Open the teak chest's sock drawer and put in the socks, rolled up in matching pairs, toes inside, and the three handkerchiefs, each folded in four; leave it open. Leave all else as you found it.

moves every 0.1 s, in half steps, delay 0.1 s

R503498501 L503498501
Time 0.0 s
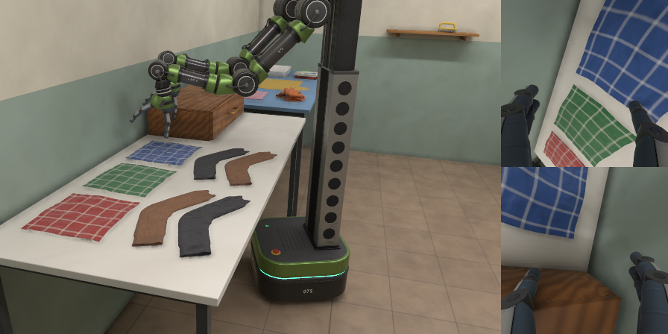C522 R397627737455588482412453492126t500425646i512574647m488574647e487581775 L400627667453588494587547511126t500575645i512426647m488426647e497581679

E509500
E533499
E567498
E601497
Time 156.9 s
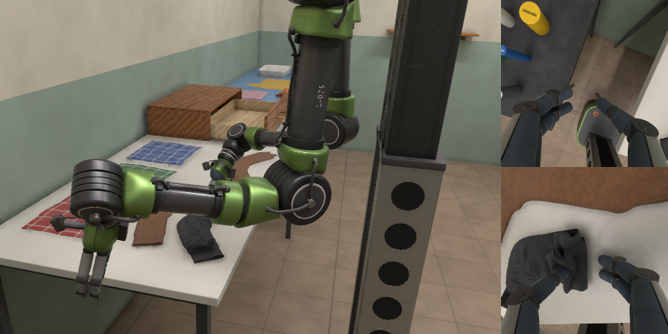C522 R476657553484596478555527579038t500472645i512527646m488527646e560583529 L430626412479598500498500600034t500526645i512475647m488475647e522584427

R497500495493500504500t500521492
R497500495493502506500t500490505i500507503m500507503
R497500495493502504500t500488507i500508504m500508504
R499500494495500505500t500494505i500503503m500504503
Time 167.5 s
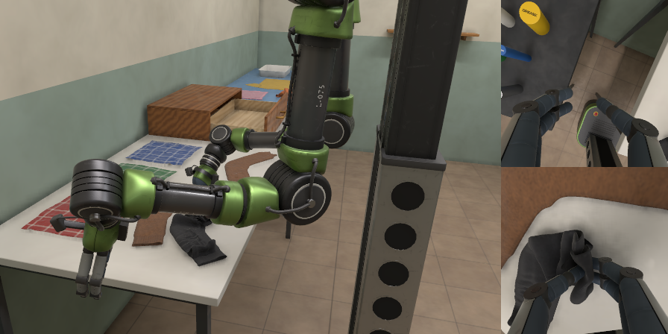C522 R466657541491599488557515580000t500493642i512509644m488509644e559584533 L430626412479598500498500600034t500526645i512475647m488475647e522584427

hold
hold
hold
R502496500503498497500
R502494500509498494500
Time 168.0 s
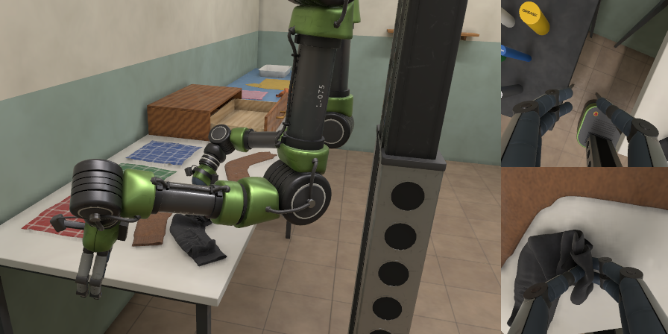C522 R466657541492599488557514581000t500493642i512509644m488509644e559584533 L430626412479598500498500600034t500526645i512475647m488475647e522584427

R502488500516496490500
R502486500521494487500
R502482501527492483500
R504482501529492483500
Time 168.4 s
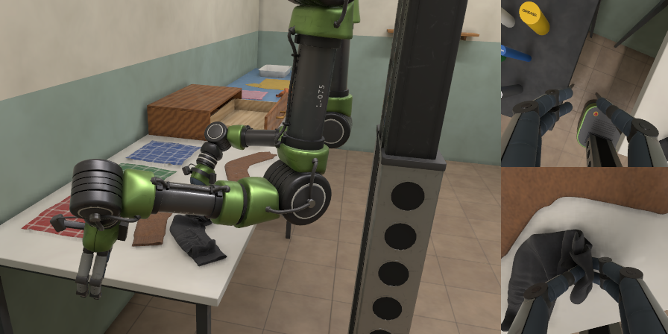C522 R466656541498600497556503583000t500493642i512509644m488509644e559584533 L430626412479598500498500600034t500526645i512475647m488475647e522584427

R504480501531492482500
R504482501530492480500
R502482500532492480500i500481491
R504484501532492480500
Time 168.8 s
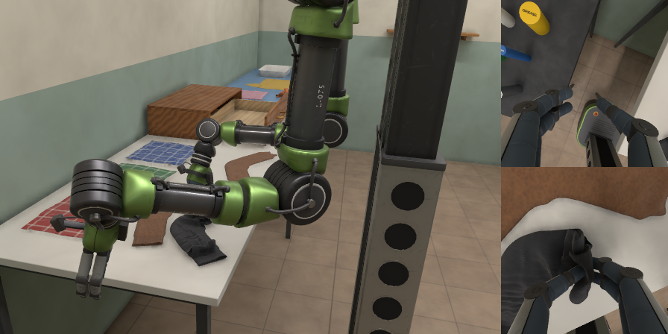C522 R467653541508599515551483584000t500493641i512509644m488509645e556584535 L430626412479598500498500600034t500526645i512475647m488475647e522584427

R504484501533490482500
R504484501533488484500
R506486501531486484500m500480490
R506486501532486486500
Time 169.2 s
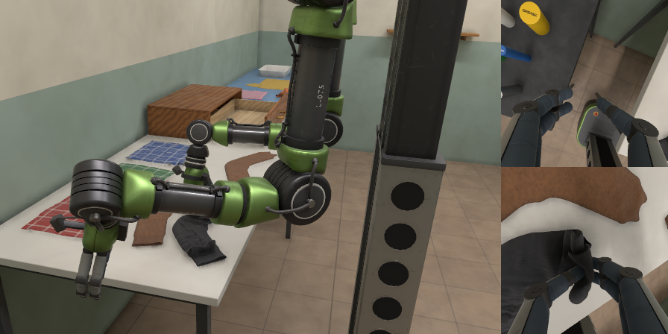C522 R467650542517592534543462582000t500493641i512509644m488509645e552584536 L430626412479598500498500600034t500526645i512475647m488475647e522584427

R506488501532486486500
R506488501534486486500
R506490501534486486500
R505490503534486486500
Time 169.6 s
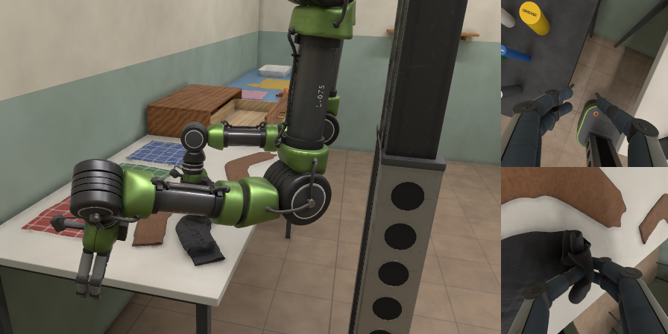C522 R468648543520583552533444576000t500494641i512509645m488509645e549584535 L430626412479598500498500600034t500526645i512475647m488475647e522584427

R507494502532486486500
R507496504532486486500
R507500504532486488500
R510502506533484490500
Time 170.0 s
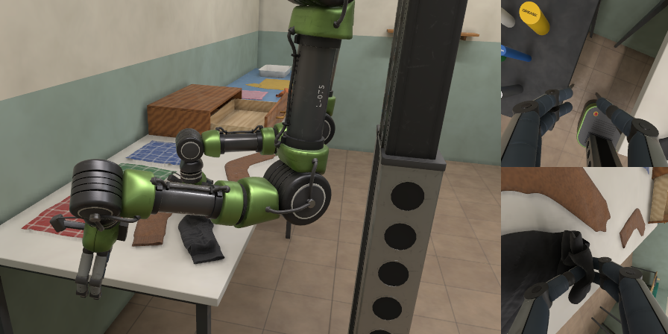C522 R469647543522569569522428566000t500494641i512509645m488509645e545584534 L430626412479598500498500600034t500526645i512475647m488475647e522584427

R508504506533482492500
R508506508534482494500
R509510510532482494500
R509510510527484493500
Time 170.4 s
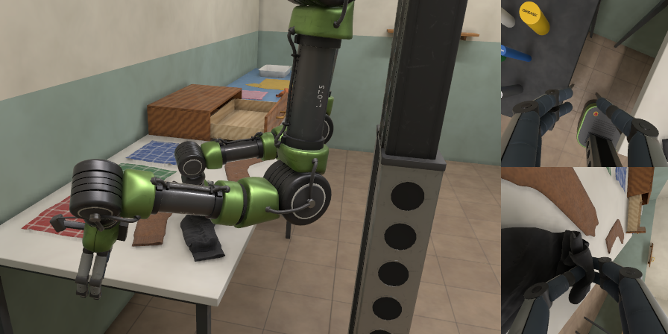C522 R470647545517554583512416552000t500494641i512509645m488509645e543584533 L430626412479598500498500600034t500526645i512475647m488475647e522584427

R508510508521486495500
R508506506517490496500
R505504505
hold
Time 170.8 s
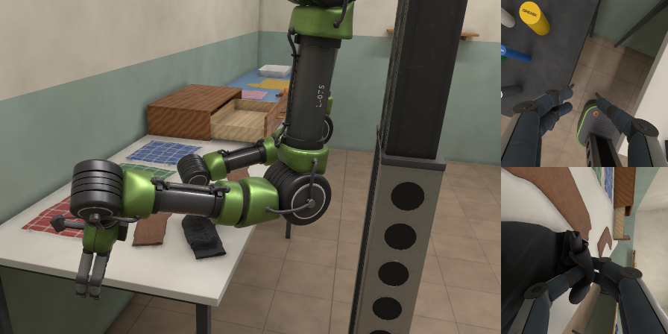C522 R471648546512542590506409541000t500494641i512509645m488509645e542584532 L430626412479598500498500600034t500526645i512475647m488475647e522584427

hold
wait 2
R503506495498496500500
R502510491496494501500
R503516487494492501500
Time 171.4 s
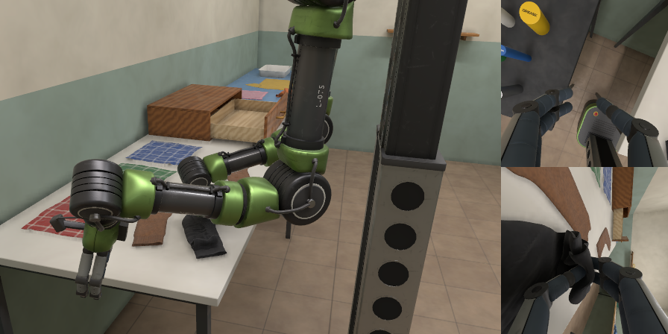C522 R471649546511541590505409541000t500494641i512509645m488509645e542584532 L430626412479598500498500600034t500526645i512475647m488475647e522584427

R503516485492492502500
R502514481484494502500
R501508477476496502500
R500504482470498503500
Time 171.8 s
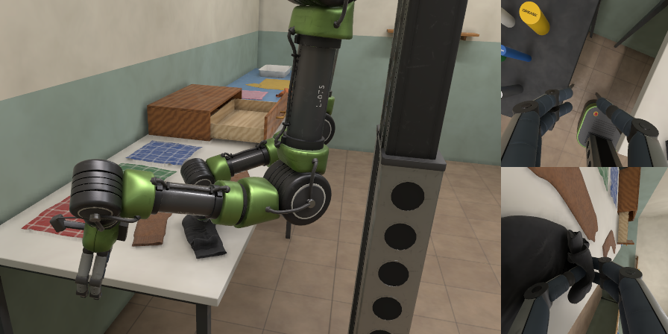C522 R471652543507547588504412547000t500494641i512509645m488509645e544584533 L430626412479598500498500600034t500526645i512475647m488475647e522584427

R500500490468500504500t500520488i500482491m500481491
R501500498467500502500t500518490i500484492m500483492
R502498500467500502500t500517491i500485493m500484493
R502498501467500502500t500512494i500489495m500488495
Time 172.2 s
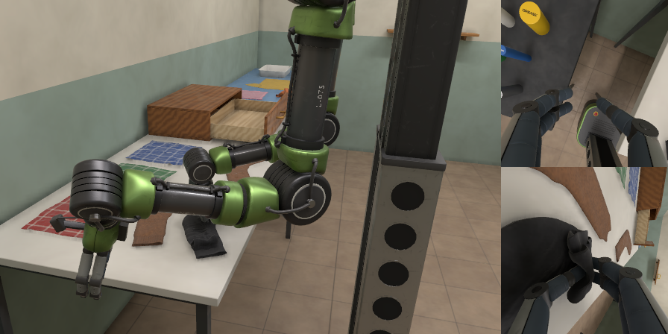C522 R470653541506562578505422562000t500494641i512509645m488509645e547584534 L430626412479598500498500600034t500526645i512475647m488475647e522584427

R502498501468500504500t500500501i500499500m500498500
R500500500464500505500t500492504i500505502m500504502
R501504496462500503500t500488504i500508502m500507502
R501504496460500504500t500488503i500508501m500508501
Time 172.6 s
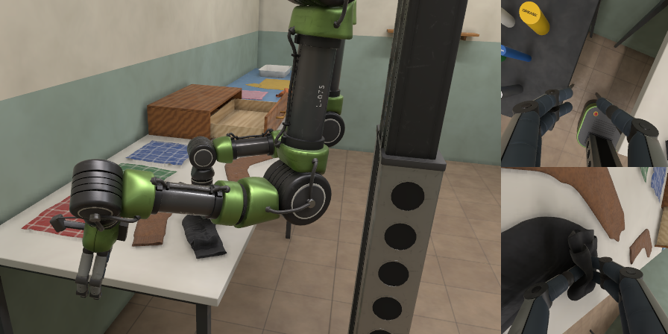C522 R471653541505576564506435576005t500490644i512511646m488511646e552584536 L430626412479598500498500600034t500526645i512475647m488475647e522584427

R501504494460500504500m500505500
R501502496462500503500t500497500m500503500
R501502498464500503500t500499500m500502500
R501500498466500504500i500501500
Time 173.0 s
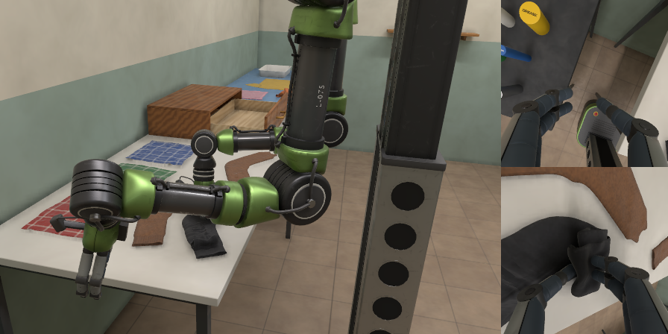C522 R470654539503589545507455589020t500480646i512518647m488517647e555584536 L430626412479598500498500600034t500526645i512475647m488475647e522584427

R502500500466500504500t500499500i500502500m500502500
R502500500466500504500
R502500500468500504500
R502500500478500501500t500499500
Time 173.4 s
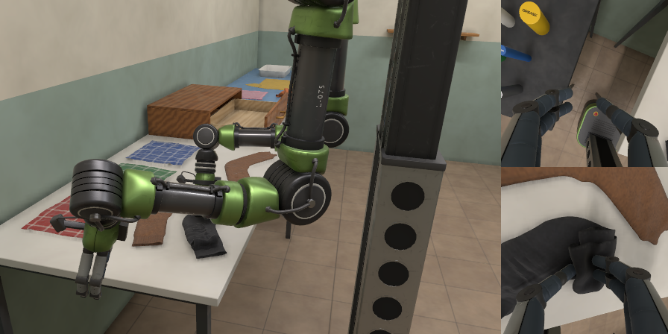C522 R470654539502596527508473596023t500480646i512520647m488519647e556584535 L430626412479598500498500600034t500526645i512475647m488475647e522584427

hold
hold
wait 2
R502500500498500500500t500498500i500502500m500503500
R501500498496500501500t500496500i500504500m500505500
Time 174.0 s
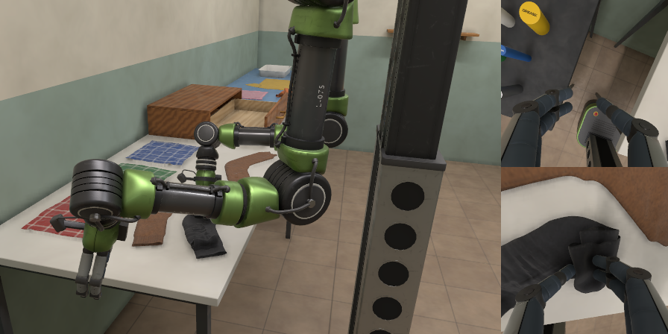C522 R470654538501598520508480598024t500479646i512520647m488520647e556584535 L430626412479598500498500600034t500526645i512475647m488475647e522584427

R501500496494500501500t500496500i500506500m500506500
R502500493494500501500
R502498493494500499500t500496500i500507500m500504500
R503496495494500499500t500496500i500506500
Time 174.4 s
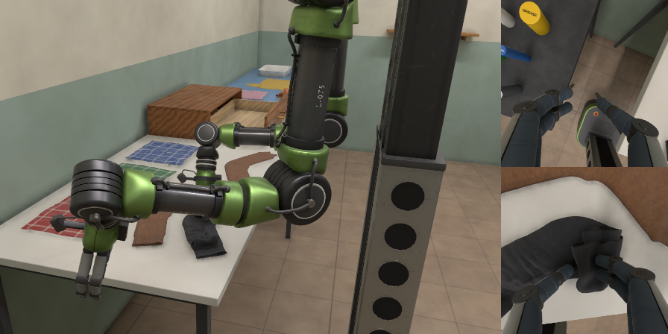C522 R470654538501599517508483598033t500475646i512525647m488525647e556584535 L430626412479598500498500600034t500526645i512475647m488475647e522584427

R501486498492500500500i500505499m500502500
R502478500490500502500t500497500m500502500
R500468502488500503500i500499500
R501466504486500501500
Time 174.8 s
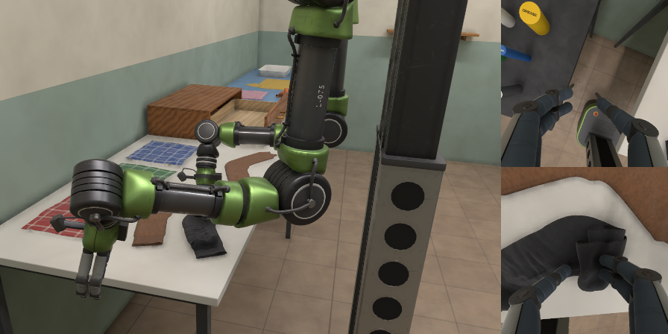C522 R470653537501599513508487599041t500471646i512530646m488528647e556584535 L430626412479598500498500600034t500526645i512475647m488475647e522584427

R502466510484500502500
R504468516482500502500m500501500
R503470522482500502500
R504470524482500500500t500499500i500501500
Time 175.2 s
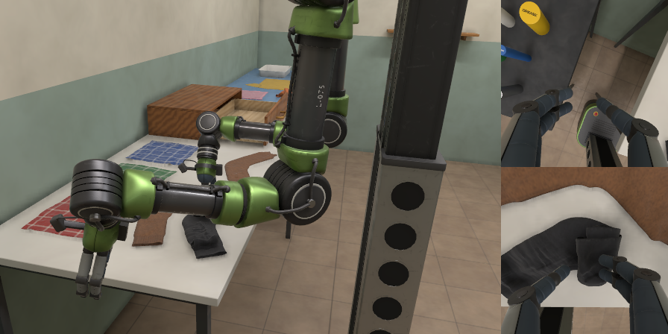C522 R470647538499600504508496600042t500470646i512529647m488529647e556584535 L430626412479598500498500600034t500526645i512475647m488475647e522584427

R504470524482500500500
R504472524482500500500
R502480516
R502490510
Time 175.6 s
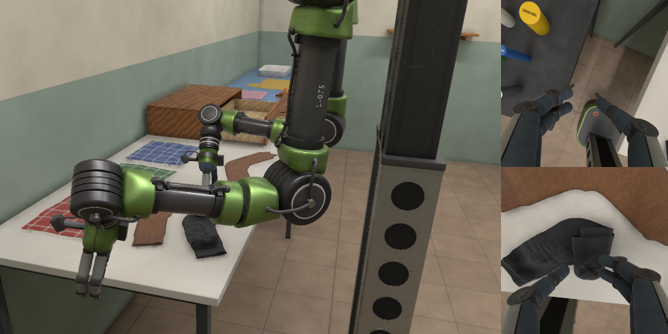C522 R471643541499600493508507599043t500469646i512530647m488529647e554584535 L430626412479598500498500600034t500526645i512475647m488475647e522584427

R502496501498498500500
hold
hold
hold
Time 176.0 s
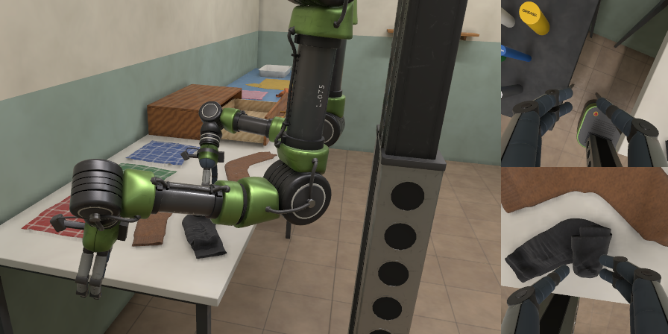C522 R471641542499599490507510599043t500469646i512530647m488529647e553584535 L430626412479598500498500600034t500526645i512475647m488475647e522584427

hold
R503512512494506501500t500499500i500501500m500501500
R501524522488512501500t500498500i500502500m500502500
R501534531484516502500
R501536531484516502500t500498500i500502500m500503500
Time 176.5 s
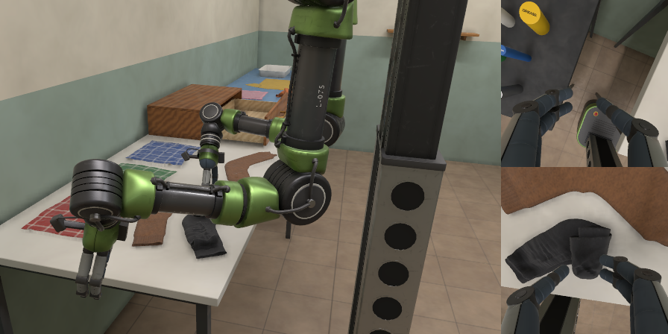C522 R471643544498599487510513599044t500469646i512530647m488530647e553584535 L430626412479598500498500600034t500526645i512475647m488475647e522584427

R501536531484516504500
R503536528486514503500
R503538520494510501500
R502540510502506500500
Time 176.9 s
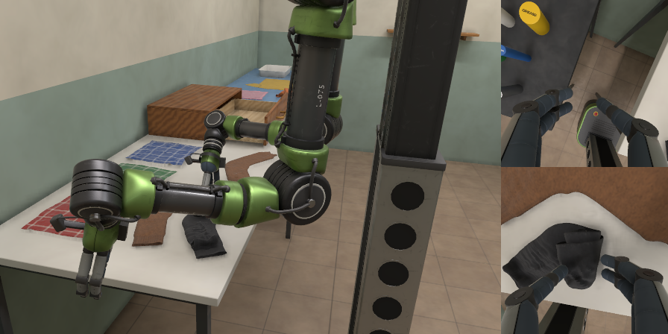C522 R470649548495598478519522596048t500467646i512532647m488532647e551584536 L430626412479598500498500600034t500526645i512475647m488475647e522584427

R502540501508502498500
R502538500510500498500t500501500m500499500
R501526496506500499500t500507498i500496499m500495499
R501516496500500500500t500504500i500497500m500496500
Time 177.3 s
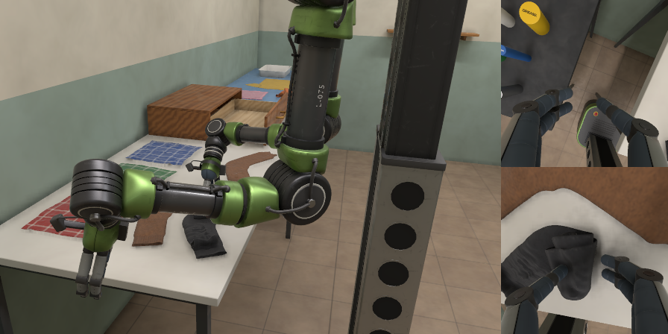C522 R471656550496598480521520596048t500467646i512532647m488532647e550584536 L430626412479598500498500600034t500526645i512475647m488475647e522584427

R499504494497500503500t500506498i500495499m500495499
R499502496495500503500t500514496i500488498m500489498
R501500494494500501500t500501500i500499500m500499500
R501500494494500501500t500508499i500494499m500494499
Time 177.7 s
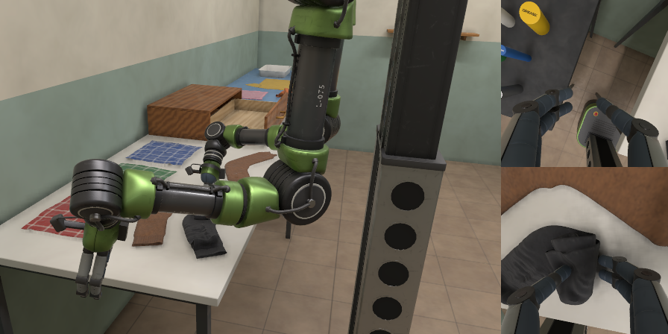C522 R470658549495598480521521596035t500474644i512527646m488526646e549584537 L430626412479598500498500600034t500526645i512475647m488475647e522584427

R501500494492500502500t500517495i500487497m500486496
R501500494492500502500t500529487i500477492m500476492
R501500494494500501500t500526487i500478492m500478492
R501500494494500501500t500518491i500483494m500483494
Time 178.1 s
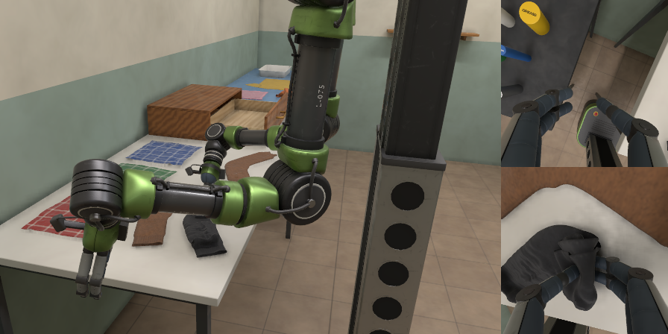C522 R470658548494597476521525595009t500489640i512515643m488514643e549584537 L430626412479598500498500600034t500526645i512475647m488475647e522584427

R501500494492500502500t500515494i500487496m500487496
R501500496490500502500t500517493i500486496m500485495
R501500496490500502500t500519491i500485495m500484494
R501500496490500502500t500520490i500484494m500483494
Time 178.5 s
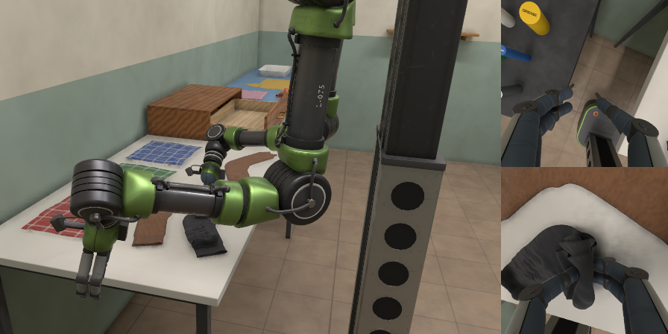C522 R470658547493596472520529594007t500489641i512513643m488513643e548584537 L430626412479598500498500600034t500526645i512475647m488475647e522584427

R501500496490500502500t500521489i500482493m500481493
R501500496490500502500t500522488
R501498496496500501500m500481492
R501498496504500499500t500523487i500482492
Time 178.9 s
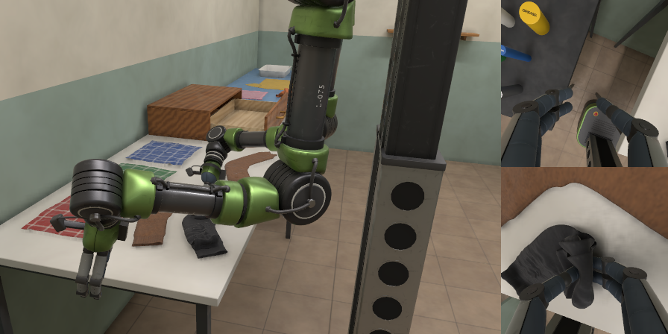C522 R470658546492594466520534592007t500489642i512512644m488512644e547584538 L430626412479598500498500600034t500526645i512475647m488475647e522584427

R501496496510500498500
R501496494512500497500
R501496494512500497500
R501498496512500497500
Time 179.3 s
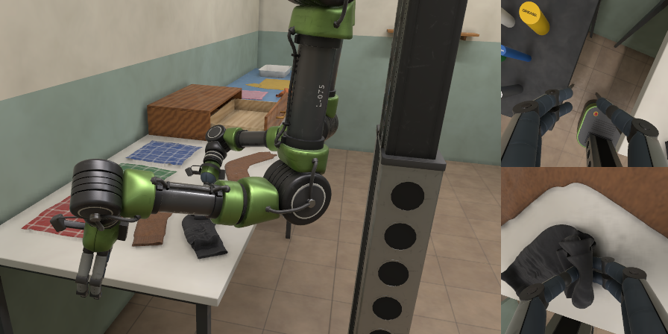C522 R469657545493595470520531593006t500489642i512512644m488512644e548584537 L430626412479598500498500600034t500526645i512475647m488475647e522584427

R501496498512500497500
R501496498514500499500
R501496496514500499500
R501496496514500499500
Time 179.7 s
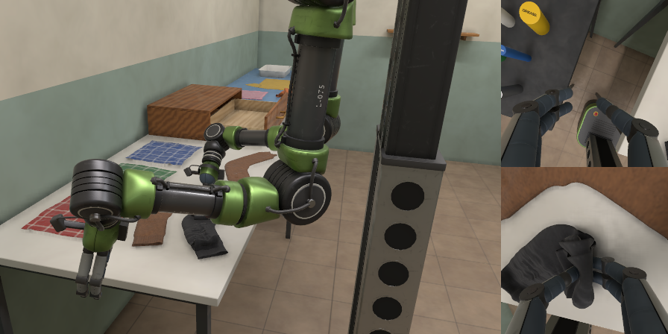C522 R469657545495597477521524595006t500489642i512512644m488512644e550584536 L430626412479598500498500600034t500526645i512475647m488475647e522584427

Rm500481491
hold
hold
hold
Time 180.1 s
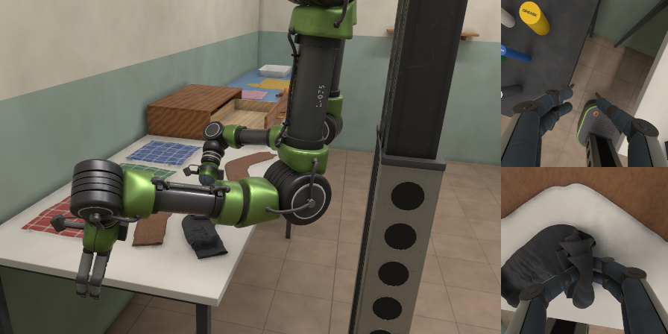C522 R469657544496598483521518596006t500489642i512512644m488512644e551584536 L431626412479598500498500600034t500526645i512475647m488475647e522584427

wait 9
R502496500506500499500
R501494498510498498500
R501488496517496496500
R501486496524496496500
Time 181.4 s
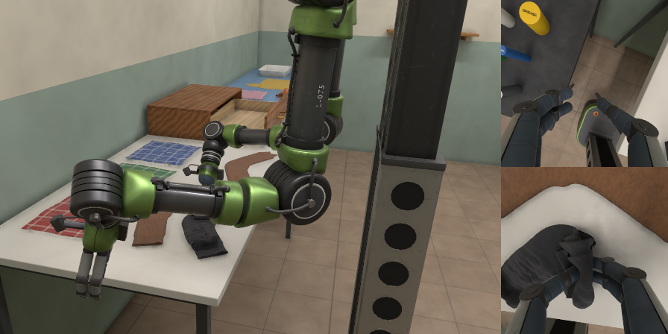C522 R469656544496599485521515597006t500489642i512512644m488512644e552584535 L430626412479598500498500600034t500526645i512475647m488475647e522584427

R499482496530494495500
R499482494534494496500
R498482492535492494500
R500482492536492495500m500480491
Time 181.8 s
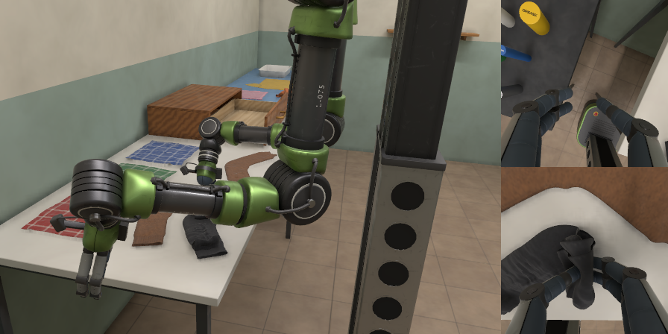C522 R469654544499600501518500598006t500489641i512512644m488513645e554584535 L430626412479598500498500600034t500526645i512475647m488475647e522584427

R500482492535492494500t500522488
R500484492536492495500
R498484492536490495500
R498486490536488497500
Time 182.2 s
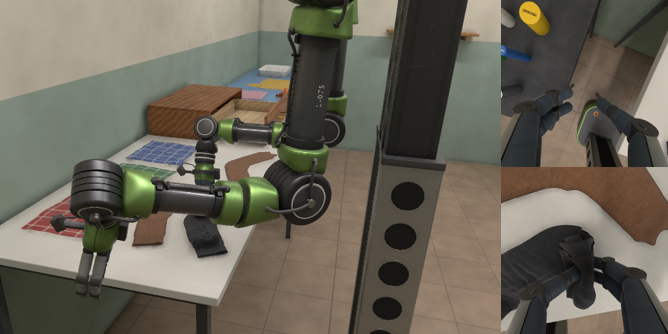C522 R469651543502598521513479597006t500490641i512513645m488513645e555584535 L430626412479598500498500600034t500526645i512475647m488475647e522584427

R498484490535488500500
R497484488535488500500i500480491
R499486488535488500500
R499488488535488500500
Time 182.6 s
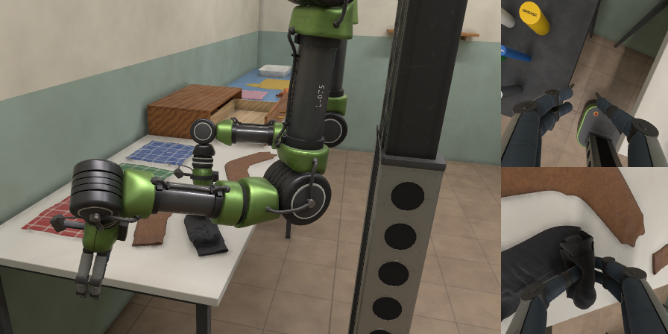C522 R468649542501591541506459591006t500491641i512513645m488514645e555584536 L430626412479598500498500600034t500526645i512475647m488475647e522584427

R499488488535488500500m500478490
R497490488535488500500t500521489
R497492488537488499500
R497494488537488499500
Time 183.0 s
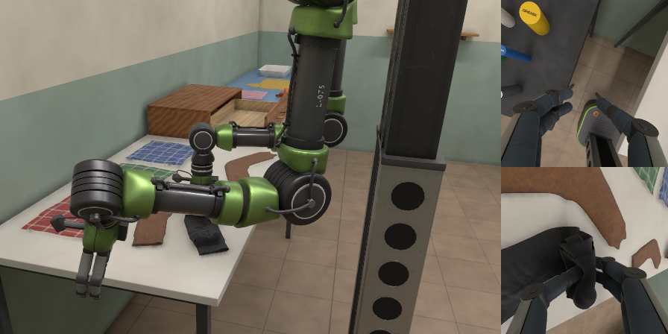C522 R468646540498581559500441581005t500491641i512514645m488514646e554584536 L430626412479598500498500600034t500526645i512475647m488475647e522584427

R500498490535488502500m500477489
R498500490535488502500i500478490
R500502492534488504500
R498504490534486504500
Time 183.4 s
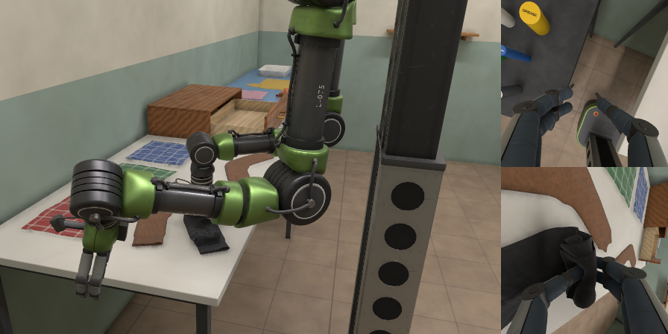C522 R467646539493567574495425566005t500492640i512514646m488514646e551584536 L430626412479598500498500600034t500526645i512475647m488475647e522584427

R500508492534486506500
R500510492534486506500t500520489
R501510494532486505500
R499510494530488505500
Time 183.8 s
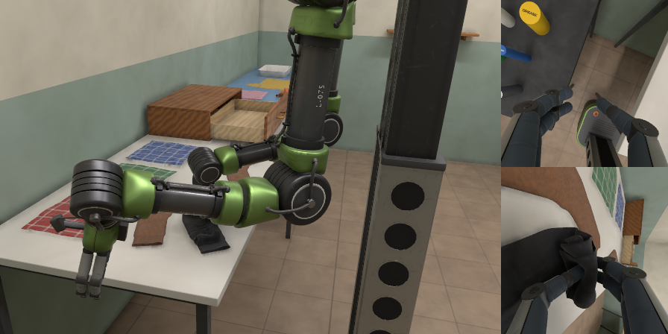C522 R466647538485550585493413550005t500492640i512514646m488515646e549584535 L430626412479598500498500600034t500526645i512475647m488475647e522584427

R499510496523490503500
R500508498517492504500
R500504498511494502500i500477489
hold
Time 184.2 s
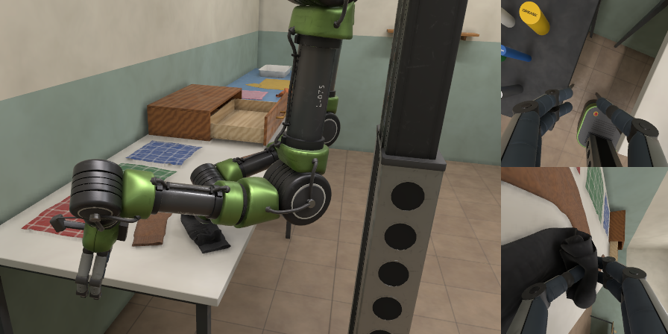C522 R466648537479536591492407536005t500493640i512515646m488515646e547584533 L430626412479598500498500600034t500526645i512475647m488475647e522584427

R502500500
hold
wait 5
R504502499498496499500
R503504495496492499500
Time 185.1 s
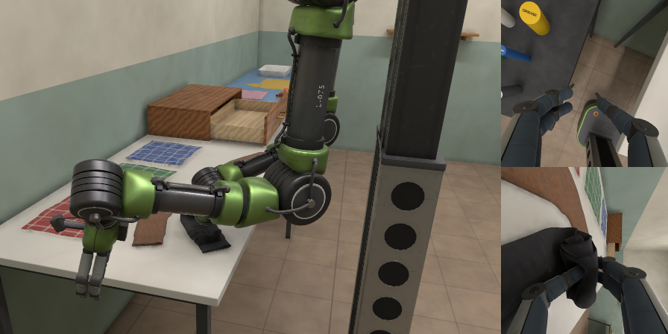C522 R465648537477534591492406533005t500493640i512515646m488515646e547584533 L430626412479598500498500600034t500526645i512475647m488475647e522584427

R504508493493488498500
R504508491493486498500
R506508490493486498500
R504508491491486498500
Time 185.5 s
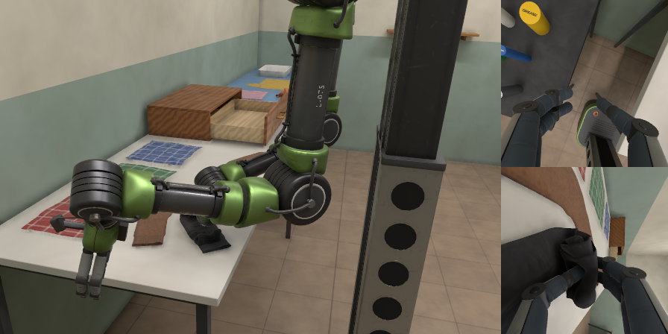C522 R466649536473538589489407536005t500493640i512515646m488515646e549584534 L430626412479598500498500600034t500526645i512475647m488475647e522584427

R505506488487490497500
R507504488484494494500
R507502486480498493500
R507500486479500491500t500520489
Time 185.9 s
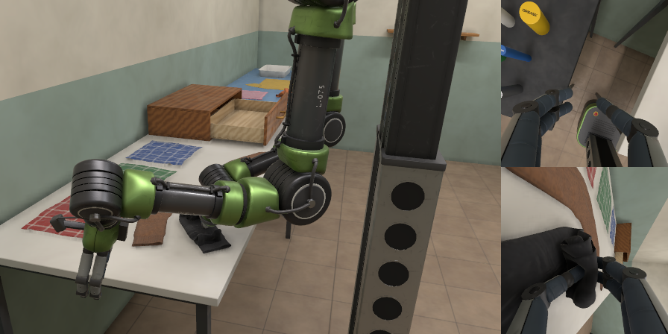C522 R466651533468544584485410541005t500493640i512515646m488515646e552584536 L430626412479598500498500600034t500526645i512475647m488475647e522584427

R505500488480500493500
R504500493482500494500
R503500497485500495500
R502498500485500495500t500519490i500479490m500478489
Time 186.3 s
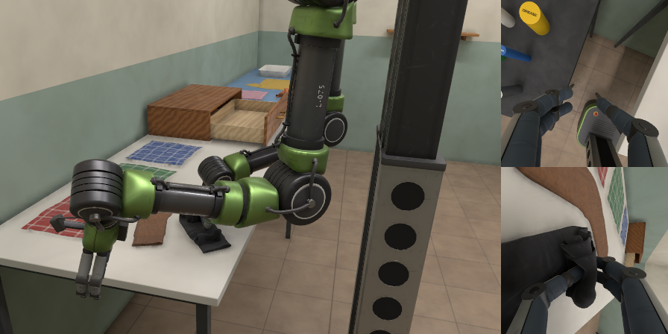C522 R467651531471555578481416551005t500492641i512514646m488515646e553584537 L430626412479598500498500600034t500526645i512475647m488475647e522584427

R502500500484500494500t500516493i500482492m500481492
R502500500484500494500t500514494i500483493m500482492
R502500500485500495500t500509497i500488495m500487495
R504500499485500495500t500498501i500497498m500496498
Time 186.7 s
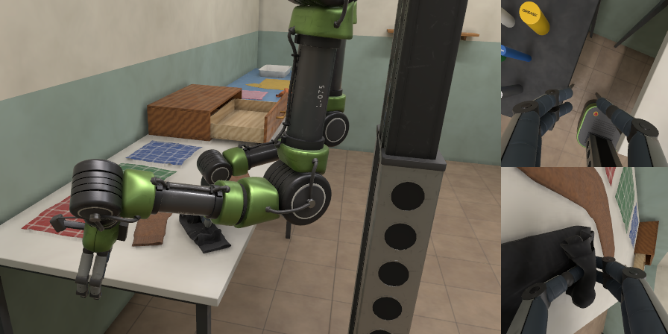C522 R467652531473563573478422559006t500492641i512514646m488515646e554584537 L430626412479598500498500600034t500526645i512475647m488475647e522584427

R503500495480498493500t500490504i500503500m500503500
R505502495473498490500t500488503i500505500m500505500
R504504493468500487500t500489503i500505501m500506500
R504504493464500486500t500490501i500505500m500506500
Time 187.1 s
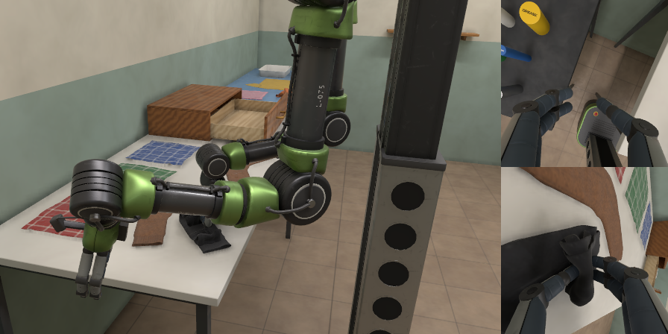C522 R467652530475571565475430567017t500483645i512517646m488517646e555584537 L430626412479598500498500600034t500526645i512475647m488475647e522584427

R504504493461500485500t500496500m500503500
R504502493459500485500t500497500i500504500m500504500
R505500495457500484500m500502500
R503498495459500485500
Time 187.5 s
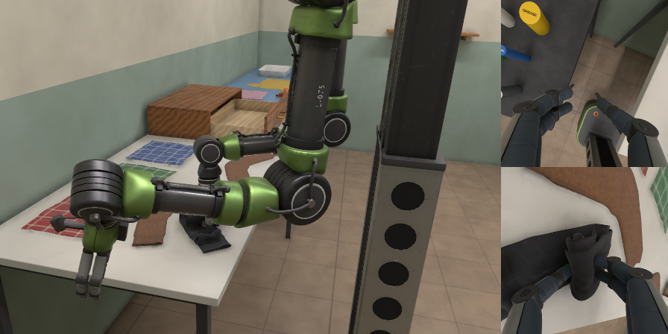C522 R468653528482586548470449580030t500475646i512522646m488522646e556584537 L430626412479598500498500600034t500526645i512475647m488475647e522584427

R501498498471500491500
R501498498485500495500
hold
hold
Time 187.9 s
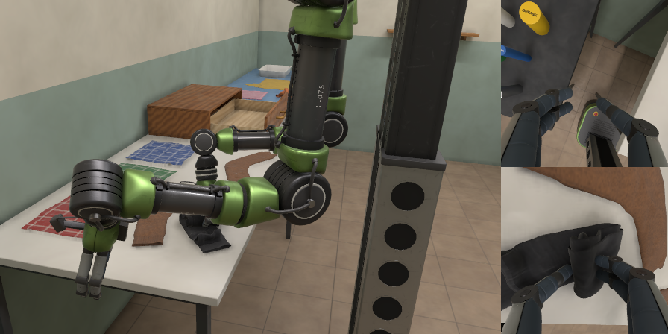C522 R468653527488594531467466588032t500475646i512523647m488524647e554584536 L430626412479598500498500600034t500526645i512475647m488475647e522584427

R502500501
hold
R502498501498500499500t500499500i500502500m500502500
R502496500491500498500
R501494498486500495500t500497500i500504500m500503500
